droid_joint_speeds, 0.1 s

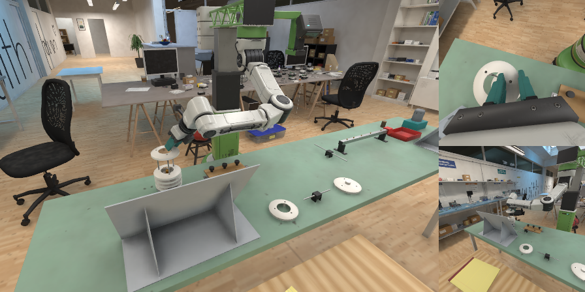R joints -5 66 84 84 -100 -72 -111, 623 -434 208, -46 -46 -76, -64 76 -8, 29. Torso joints 508. Base. Camera 1450 -458 616, -86 23 -45, 26 97 0

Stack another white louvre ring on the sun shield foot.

[0.00, -0.09, 0.03, -0.06, 0.06, 0.03, 0.07, 1.00, 0.001, 0.000, 0.000, 0.00]
